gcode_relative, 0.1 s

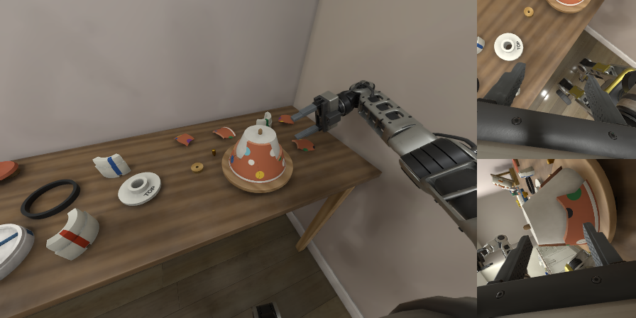R 526 -276 143, -9 91 -40, 1 -40 -92, 68. L 255 221 405, 31 -44 -85, -82 -57 0, 79. Base. Head -10 44. Camera 121 -14 433, 71 -13 -69, -17 -98 0

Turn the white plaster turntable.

T1 G91 G1 X4.8 Y4.8 Z-1.9 A0.0 B0.0 C-0.7 S68.4
